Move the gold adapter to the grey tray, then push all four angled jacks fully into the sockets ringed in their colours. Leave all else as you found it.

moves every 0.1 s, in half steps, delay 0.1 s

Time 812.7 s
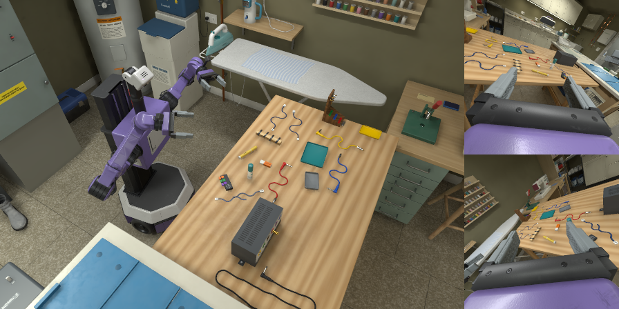C548 R460747512599515507501531405094e362787456 L484766608559510420422481440094e428818708

hold
R500498500 L500498500
R500492500e500492500 L500492500e500492500
R500484500e500484500 L500484500e500484500
R500474500e500472500 L500472500e500472500
R500464500e500462500 L500464500e500462500
R500452500e500452500 L500452500e500452500
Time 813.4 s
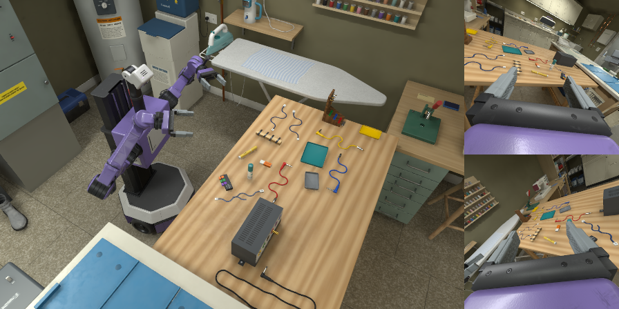C548 R460745512599516507501531405094e362785456 L484763608559510420422481440094e428816708

R500444500e500444500 L500444500e500444500
R500434500e502438502 L500434500e504436500
R498432500e502436502 L500432500e506436499
R500432500e502436502 L500432500e504436500
R500434500e502438502 L500434500e502436500
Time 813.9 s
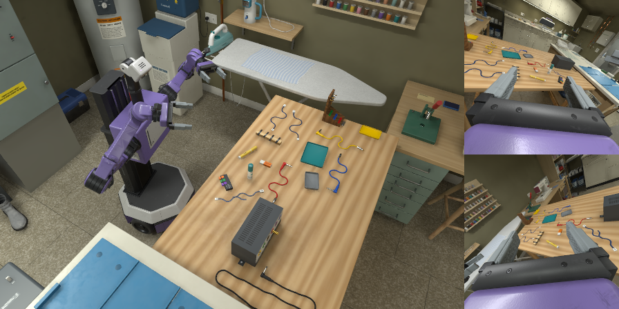C548 R460733512599516507501531405094e362774456 L484752608559510420422481440094e429806708

R500440500e500442500 L498440500e500442500
R500442500e500442500 L500442500e500444500
R500442500e500442500 L500442500e500442500
R500444500e500444500 L500444500e498444500
R500446500e500446500 L500446500e498446500
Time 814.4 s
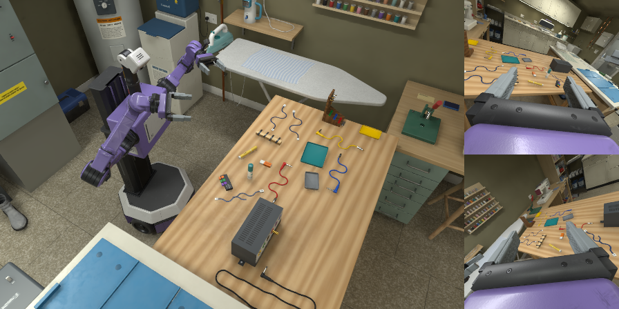C548 R460721512599516507501531405094e362762457 L484740608559510420422481440094e429794708

R500446500e500446500 L500446500e500446500
R500446500e500446500 L500446500e500446500
R500446500e500446500 L500446500e500446500
R500446500e500446500 L500446500e500446500
R500446500e500446500 L500446500e500446500
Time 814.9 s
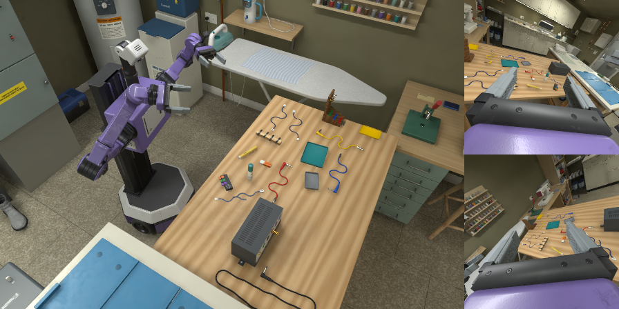C548 R460709512599516507501531405094e362750457 L484728608559510420422481440094e429781708

R500446500e500446500 L500446500e500446500
R500446500e500446500 L500446500e500446500
R500446500e500446500 L498446500e500446500
R500444500e500444500 L498444500e502444500
R500444500e500444500 L500444500e500444500
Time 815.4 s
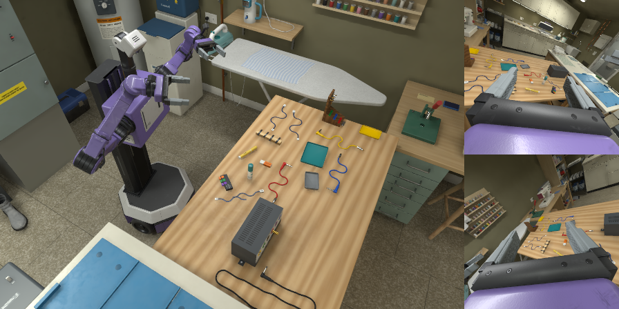C548 R461699512599516507501531405094e362739457 L484718608559510420422481440094e429770708

R500442500e500444500 L500442500e500442500
R500444500e500446500 L500446500e500444500
R500448500e500448500 L500448500e500448500
R500448500e500448500 L500446500e500448500
R498450500e498448498 L500448500e500448500
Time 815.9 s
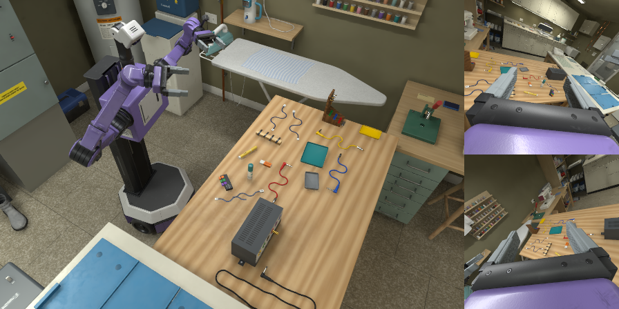C548 R461689513599516507501531405094e363730457 L484708608559510420422481440094e429762708

R498444500e500444500 L500444500e500444500
R500444500e498444500 L500446500e500444500
R500444500e500446500 L500446500e500446500
R500448500e500448500 L500448500e500448500
R500448500e500448498 L500448500e500448500
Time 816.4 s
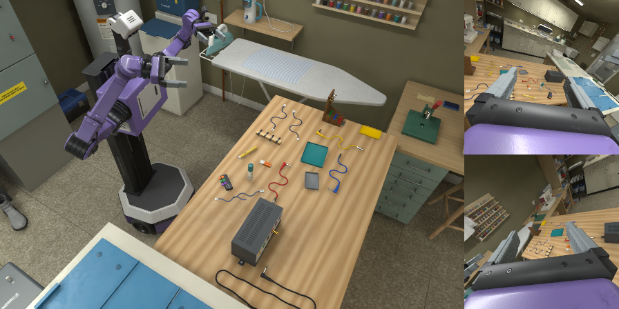C548 R460679513599516507501531405094e362720457 L484698608559510420422481440094e429751708

R500448498e498446498 L500446500e498446500
R500450498e498446498 L500448500e496446500
R500456500e496450496 L500454500e494450503
R500464500e498460498 L500464500e494460501
R500474500e498472498 L500476500e496472500
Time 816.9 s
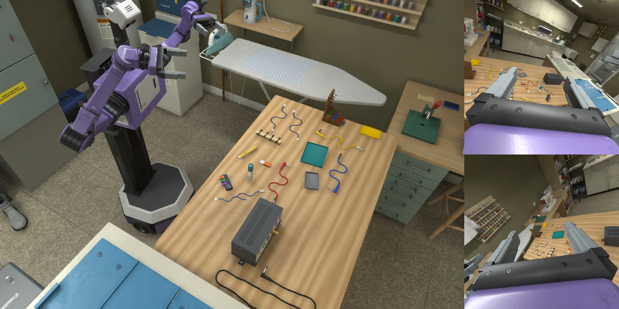C548 R460669512599515507501531405094e362710456 L484688608559510420422481440094e429741708

R500484500 L500486500
hold
hold
hold
hold
hold
